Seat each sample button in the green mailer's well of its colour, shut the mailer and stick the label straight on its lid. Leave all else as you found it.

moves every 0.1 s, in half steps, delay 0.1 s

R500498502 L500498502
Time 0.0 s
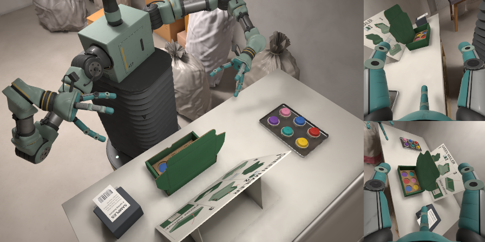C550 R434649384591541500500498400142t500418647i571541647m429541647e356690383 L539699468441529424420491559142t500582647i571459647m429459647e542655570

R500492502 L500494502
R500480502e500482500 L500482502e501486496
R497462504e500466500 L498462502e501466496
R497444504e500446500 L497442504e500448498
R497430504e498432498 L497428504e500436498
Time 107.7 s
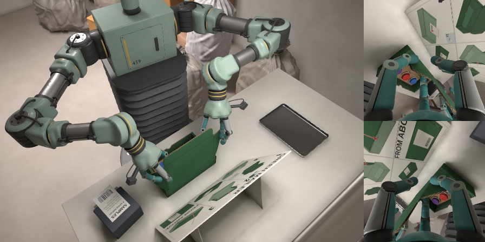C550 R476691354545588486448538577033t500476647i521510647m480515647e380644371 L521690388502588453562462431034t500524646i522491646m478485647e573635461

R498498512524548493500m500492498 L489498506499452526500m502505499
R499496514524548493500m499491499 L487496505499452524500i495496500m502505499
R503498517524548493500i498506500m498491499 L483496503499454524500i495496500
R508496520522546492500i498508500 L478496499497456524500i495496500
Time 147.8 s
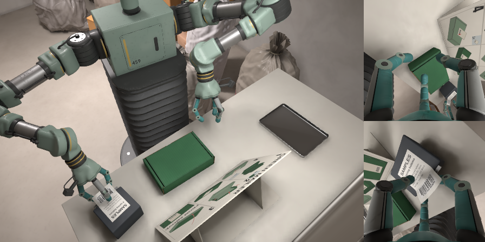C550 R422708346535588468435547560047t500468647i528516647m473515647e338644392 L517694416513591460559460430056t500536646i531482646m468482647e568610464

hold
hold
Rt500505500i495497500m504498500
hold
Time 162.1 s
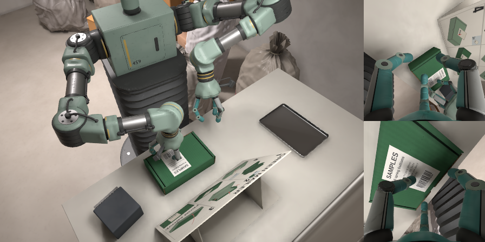C550 R478710388492599512445486582085t500471647i553531647m447531647e414644370 L517694417513591460559460430056t500536646i531482646m468482647e567610464

R518528471
R506524489
hold
R498508502
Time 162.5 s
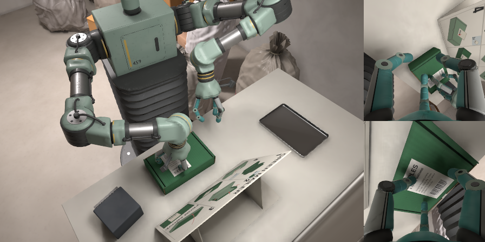C550 R482714381492599512445486582084t500473646i553531647m447531647e417645371 L517694417513591460559460430056t500536646i531482646m468482647e567610464

Rt500496502
Rt500494502
Rt500492503
R495502503t500490503
R493480503498500500500t500489504
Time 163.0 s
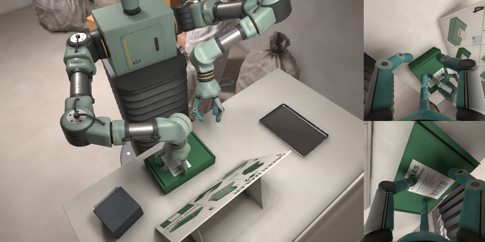C550 R483714380493599511445487582084t500474646i553531647m447531647e417645371 L517694417513591460559460430056t500536646i531482646m468482647e568610464

R489454502495500497500t500488504
R476428499484500489500t500489503
R462412498475500481500t500502499
R447406497467500473500t500507498
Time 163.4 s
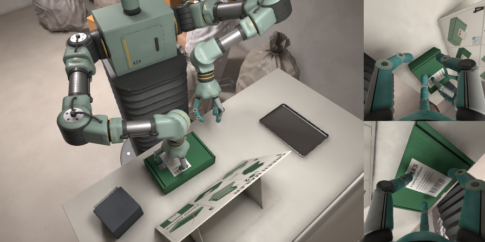C550 R482710380494599508445490583091t500462650i553531647m447531647e415642371 L517694416513591460559461430056t500536646i531482646m468482647e568610464

R441408498461500469500t500509498
R440410496459500469500t500506498
R442414496459500469500
R448422495465500472500
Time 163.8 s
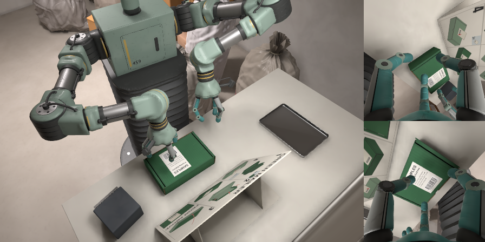C550 R474696379509599489445514582086t500470647i553531647m447531647e400633370 L517694417513591460559460430056t500536646i531482646m468482647e568610464

R456434497470500477500
R472456498481500484500
R484474501
hold
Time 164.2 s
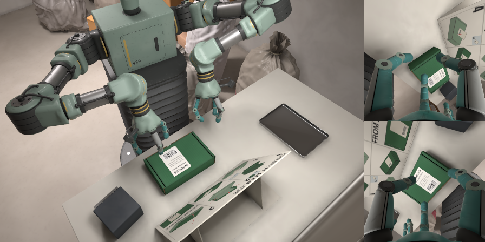C550 R467685377522594472448535578085t500472647i553531647m447531647e388628371 L517694417513591460559460430056t500536646i531482646m468482647e568610464

R498494502498500500500
hold
hold
hold
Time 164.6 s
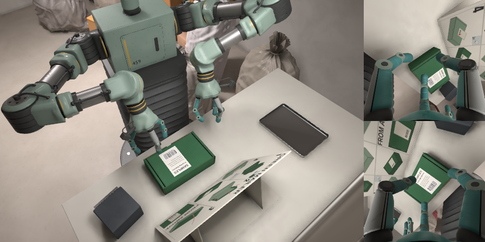C550 R466684377523593471449537577085t500472647i553531647m447531647e387628371 L517694416513591460559460430056t500536646i531482646m468482647e568610464

hold
hold
hold
hold
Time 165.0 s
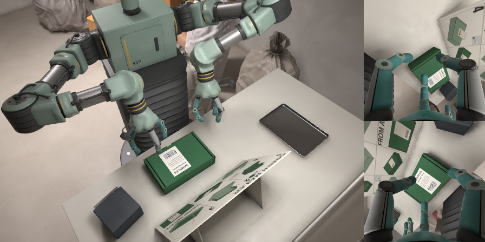C550 R466684377523593471449537577085t500472647i553531647m447531647e387628371 L517694417513591460559460430056t500536646i531482646m468482647e568610464

hold
hold
hold
hold
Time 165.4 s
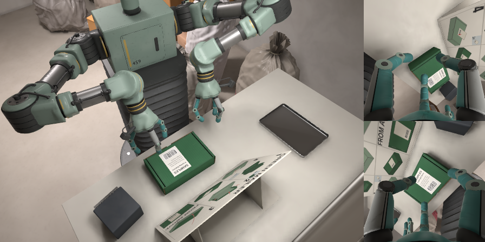C550 R466684377523593471449537577085t500472647i553531647m447531647e387628371 L517694417513591460559460430056t500536646i531482646m468482647e568610464

done
